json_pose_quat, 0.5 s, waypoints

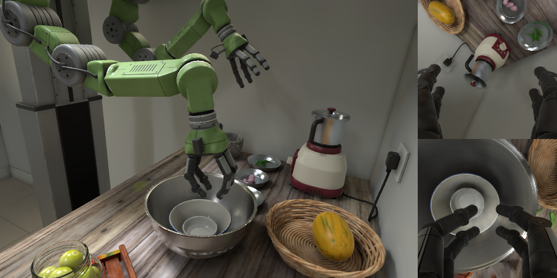R 606 -149 151, 21 2 -98, 97 10 21, 25, tips 18 -21 146, 18 20 147, -18 20 147, -18 -20 147. L 554 228 371, 61 4 -79, -56 73 -39, 126, tips 18 74 147, 18 -74 147, -18 -74 147, -18 74 147. Camera 816 -614 457, -41 84 -34, 89 45 4
{"right": {"position": [0.606, -0.149, 0.151], "rotation": [0.071, 0.666, 0.739, 0.076], "gripper": 0.025, "thumb": [0.018, -0.021, 0.146], "index": [0.018, 0.020, 0.147], "middle": [-0.018, 0.020, 0.147], "ring": [-0.018, -0.020, 0.147]}, "left": {"position": [0.554, 0.228, 0.371], "rotation": [0.307, -0.354, 0.878, -0.101], "gripper": 0.126, "thumb": [0.018, 0.074, 0.147], "index": [0.018, -0.074, 0.147], "middle": [-0.018, -0.074, 0.147], "ring": [-0.018, 0.074, 0.147]}}

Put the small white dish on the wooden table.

{"right": {"position": [0.602, -0.157, 0.041], "rotation": [0.070, 0.669, 0.736, 0.077], "thumb": [0.018, -0.021, 0.147], "index": [0.018, 0.021, 0.147]}, "left": {"position": [0.555, 0.228, 0.371]}}
